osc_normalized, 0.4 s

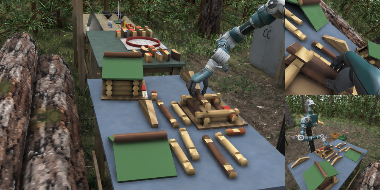R 509 -187 121, 0 0 -100, 96 -26 0, 28, tips 15 24 125, 21 67 125, 4 67 126, -12 67 122, -27 63 110. Base. Camera 1523 1010 789, -45 -79 -41, -88 48 4

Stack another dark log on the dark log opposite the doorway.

[0.024, 0.000, -0.013, 0.000, 0.000, 0.000, 0.74, -0.005, 0.004, -0.006, 0.000, 0.000, 0.000, 0.000, 0.000, 0.000, 0.000, 0.000, 0.000, 0.004, -0.006, -0.006, -0.011, 0.005, 0.000]
